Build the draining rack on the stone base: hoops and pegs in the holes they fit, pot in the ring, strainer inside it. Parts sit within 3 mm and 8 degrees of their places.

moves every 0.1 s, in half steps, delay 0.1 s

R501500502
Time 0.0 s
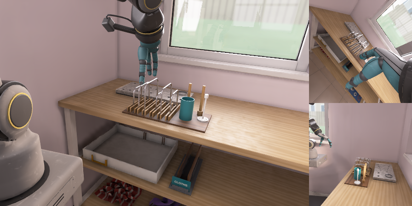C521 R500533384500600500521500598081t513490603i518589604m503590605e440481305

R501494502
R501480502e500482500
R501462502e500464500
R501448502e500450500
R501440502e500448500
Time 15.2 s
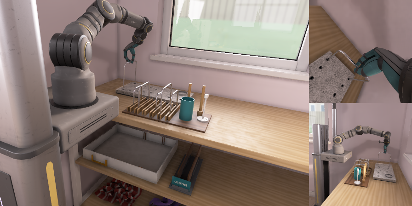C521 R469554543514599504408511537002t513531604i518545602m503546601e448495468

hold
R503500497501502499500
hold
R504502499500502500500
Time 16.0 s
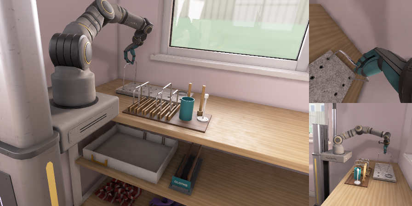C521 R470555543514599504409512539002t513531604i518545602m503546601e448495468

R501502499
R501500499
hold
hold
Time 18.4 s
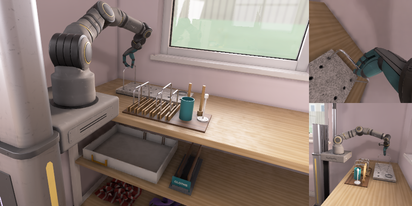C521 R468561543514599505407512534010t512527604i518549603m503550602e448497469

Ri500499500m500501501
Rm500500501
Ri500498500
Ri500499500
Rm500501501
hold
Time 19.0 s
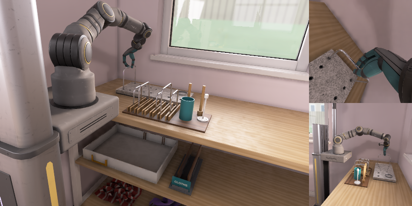C521 R468561543514599504407512534010t513527604i518548602m503551604e448497469

R501498499
R501484499m500501501
R503468497
R514450480501500501500
R529442459501500504500
R549456430501500507500e501450470
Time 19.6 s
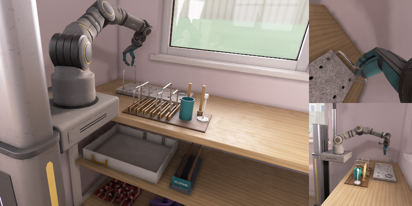C521 R469555541514599505407511534011t513527604i518548602m503552605e448493466

R563476410500500508500
R568492399502500510500
R571496396502502510500
R572498395502502510500
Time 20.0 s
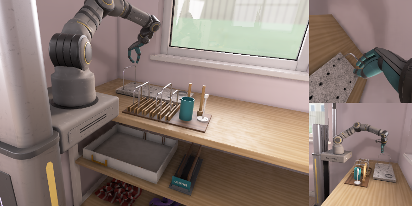C521 R480550526508599506406506534011t513527604i518548602m503552605e450484460

R572498395500502508500
R572498395500500508500e529482476
R572500395500500508500e532490481
R571500396502500510500e537494483
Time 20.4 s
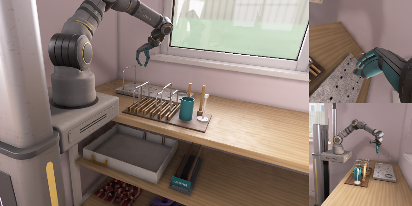C521 R492550507503600508406500535011t513527604i518548602m503552605e455480455

R571498396502502510500e542498483
R571498396502502510500
R571498396500502508500
R571500396499502510500e562504468
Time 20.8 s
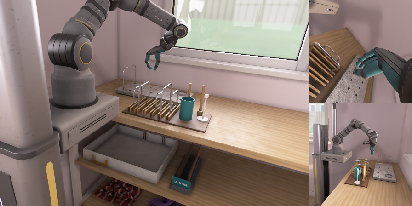C521 R504550489497600509407494536011t513527604i518548602m503552605e463480452

R568500399499500510500e569502455
R563498407500500508500e566500450
R554498422501500507500e556502451
R539498443e541502461
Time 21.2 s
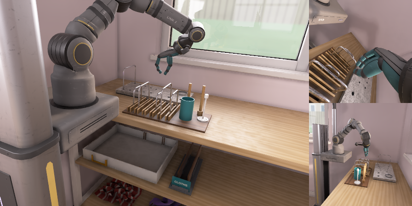C521 R516550472492599509407489536011t513527604i518548602m503552605e475480444

R526498462500502503500e528504474
R514498480e514502486
hold
R501500499500500500500
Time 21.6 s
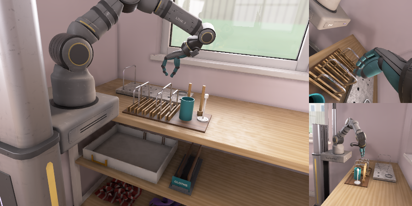C521 R520550465490599510408487537011t513527604i518548602m503552605e478480440

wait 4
R499500501
hold
R499500501
hold
hold
R496514501i502508503m502500500
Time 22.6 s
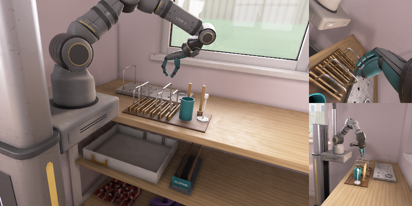C521 R520550465490599510408487537011t513527604i518548602m503552605e478480440

R493528501t500499501i502504503m502501500e507500493
R493548501i502504502
R494556500t500499500
R497554500
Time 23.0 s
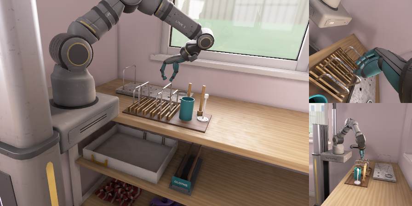C521 R519557465490599510408487537015t512526605i520553605m505553605e480481440

R497540500
R500522500
hold
hold
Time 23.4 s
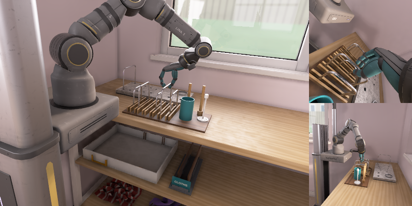C521 R519562465490599510408487537015t512526604i520553605m505553605e481483441

hold
Rt500501501i499498500m499498500
Rt500504500i499496499m499496499
hold
Rt501506499i499496499m499496499
Rt501506499i499496499m499496499
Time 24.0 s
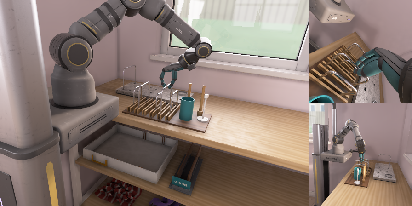C521 R519562465490599510408487537008t513529604i519549604m504549604e481483441

Rt501506499i499496499m499496498
Rt501506498i499496498m500496498
Rt501507498m500496498
Ri499496499
Rt500507498i500496498
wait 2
R500484500
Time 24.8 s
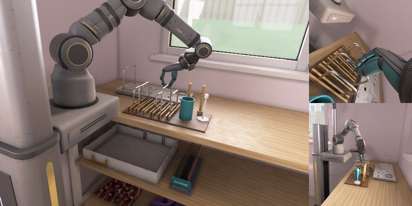C521 R519562465490599510408487537002t513532604i518546603m503547603e481483441

R500468500
R500446500
R500428500
R501402501
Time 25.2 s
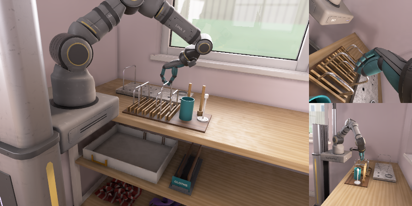C521 R519556465490599510408487537002t513532604i518546603m503546603e479480439

R501382501
R499370501
R496372507
R479392533
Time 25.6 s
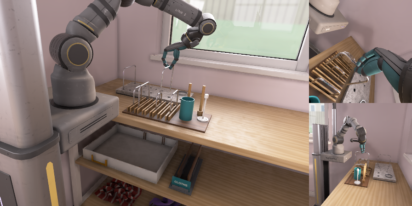C521 R519536465490599510408487537002t513532604i518546603m503546603e475474435

R461418563
R441452588
R433478602
R428496611
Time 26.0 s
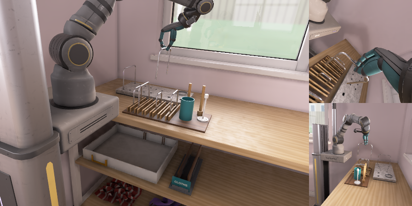C521 R512522476490599510408487537002t513532604i518546603m503546603e469472436

R426500612
R426502612
R428500611503500500500
R428500611
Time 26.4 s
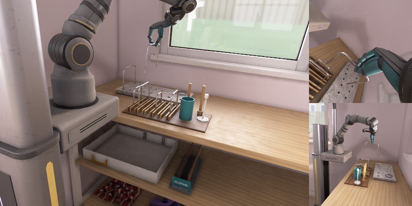C521 R499522496490599509408487537002t513532604i518546603m503546603e465472441

R426500612
R428500611
R429500610
R435500601503502500500
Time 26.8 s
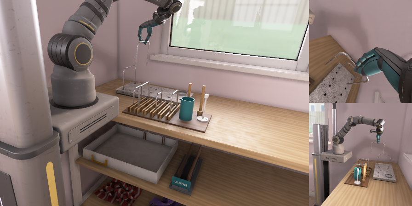C521 R486523516490599510408487536002t513532604i518546603m503546603e463477448

R444500588
R458500565
R472500546
R488500524
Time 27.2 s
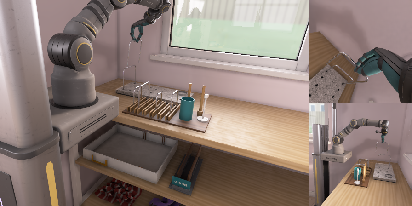C521 R476523531490599511408487537002t513532604i518546603m503546603e463482455

hold
R499498501
hold
hold
